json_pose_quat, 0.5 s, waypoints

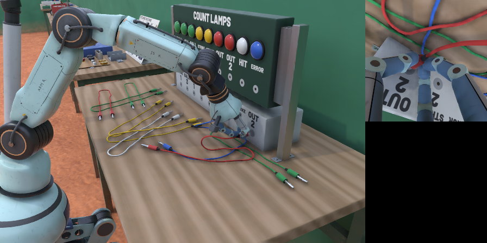R 580 -259 44, 46 1 -89, -11 99 -5, 4, tips 0 -20 145, 1 3 145, -8 1 148. Base. Camera 113 -923 473, 35 83 -43, 91 -41 -3
{"arm": {"position": [0.580, -0.259, 0.044], "rotation": [0.238, -0.059, 0.969, -0.010], "gripper": 0.004, "thumb": [0.000, -0.020, 0.145], "index": [0.001, 0.003, 0.145], "middle": [-0.008, 0.001, 0.148]}, "base": [0.000, 0.000, 0.000]}

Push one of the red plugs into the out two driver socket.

{"arm": {"position": [0.593, -0.259, 0.044], "rotation": [0.239, -0.059, 0.969, -0.010], "gripper": 0.052, "thumb": [0.000, 0.016, 0.120], "index": [-0.038, -0.022, 0.094], "middle": [0.037, -0.022, 0.093]}}
